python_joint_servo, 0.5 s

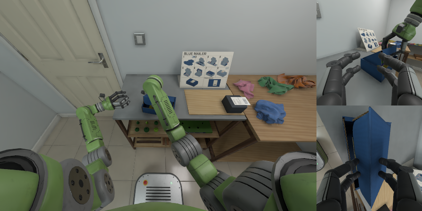R joints -30 1 66 55 29 -128 81, 576 5 988, 42 -9 -90, 88 -19 43, 45, tips 18 -30 147, 18 30 146, -18 30 146, -18 -30 146. L joints 33 3 35 59 128 -114 47, 586 224 1008, 50 -87 0, -87 -50 4, 42, tips 19 29 146, 18 -29 147, -18 -29 147, -18 29 147. Torso joints 697. Base. Camera 107 3 1537, 61 0 -79, 1 -100 0
right.servo_j([-0.522, 0.019, 1.155, 0.958, 0.499, -2.235, 1.414])
right.gripper.move(0.045)
right.move_thumb(0.018, -0.030, 0.147)
right.move_index(0.018, 0.030, 0.146)
right.move_middle(-0.018, 0.030, 0.146)
right.move_ring(-0.018, -0.030, 0.146)
left.servo_j([0.570, 0.061, 0.613, 1.024, 2.228, -1.982, 0.821])
left.gripper.move(0.042)
left.move_thumb(0.019, 0.029, 0.146)
left.move_index(0.018, -0.029, 0.147)
left.move_middle(-0.018, -0.029, 0.147)
left.move_ring(-0.018, 0.029, 0.147)
torso.move(0.697)
base.move(0.000, 0.000, 0.000)

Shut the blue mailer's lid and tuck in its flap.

right.servo_j([-0.560, -0.081, 1.097, 1.099, 0.323, -2.075, 1.345])
right.gripper.move(0.043)
right.move_thumb(0.019, -0.029, 0.147)
right.move_index(0.018, 0.029, 0.147)
right.move_ring(-0.018, -0.028, 0.147)
